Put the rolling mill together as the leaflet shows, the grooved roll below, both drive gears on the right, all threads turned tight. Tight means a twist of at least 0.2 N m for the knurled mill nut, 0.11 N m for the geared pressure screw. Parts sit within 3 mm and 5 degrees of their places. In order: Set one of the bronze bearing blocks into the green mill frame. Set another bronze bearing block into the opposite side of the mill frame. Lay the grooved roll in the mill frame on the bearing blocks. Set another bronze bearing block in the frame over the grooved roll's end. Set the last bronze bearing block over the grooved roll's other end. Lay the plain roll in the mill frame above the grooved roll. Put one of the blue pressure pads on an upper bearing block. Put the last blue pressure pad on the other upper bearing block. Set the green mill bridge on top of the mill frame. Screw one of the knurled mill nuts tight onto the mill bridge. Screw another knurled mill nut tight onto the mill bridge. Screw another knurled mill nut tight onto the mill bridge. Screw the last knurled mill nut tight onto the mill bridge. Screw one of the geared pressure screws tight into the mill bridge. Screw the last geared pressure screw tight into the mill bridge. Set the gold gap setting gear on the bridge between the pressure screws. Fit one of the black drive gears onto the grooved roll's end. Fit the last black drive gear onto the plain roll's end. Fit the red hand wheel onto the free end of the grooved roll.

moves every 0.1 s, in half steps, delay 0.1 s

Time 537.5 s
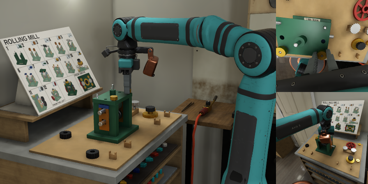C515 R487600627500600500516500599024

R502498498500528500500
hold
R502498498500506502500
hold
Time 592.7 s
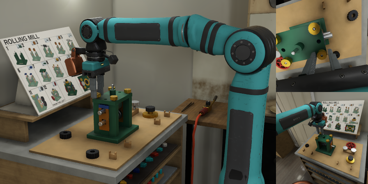C515 R461599612500600500463500407033

R502498498500366500500
R502498498500366500500
R502498500500364500500
R502498500500364500500
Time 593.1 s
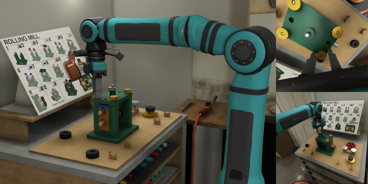C515 R461599611500600500541500409033

R502498500500366500500
R502498498500366500500
R502498498500366498500
R502498498500366498500
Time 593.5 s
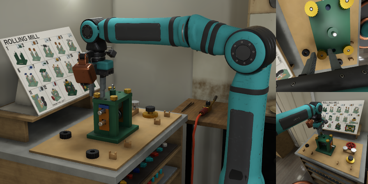C515 R461599612499600500595501468033

R500498498500366498500
R500498500500366500500
R502498500500382500500
R502498500500424500500
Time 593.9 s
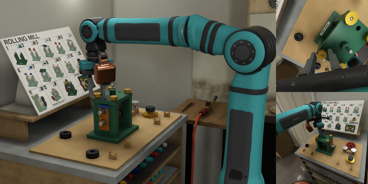C515 R460599612500600500589500546033

R502498498500466500467
hold
hold
R502498498500500500500
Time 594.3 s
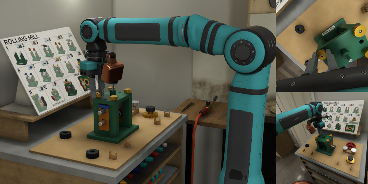C515 R461599612500600500575500566024

R502498498500516500500
R502498498500558500500
R502498498500600500500
R502498498500626500500
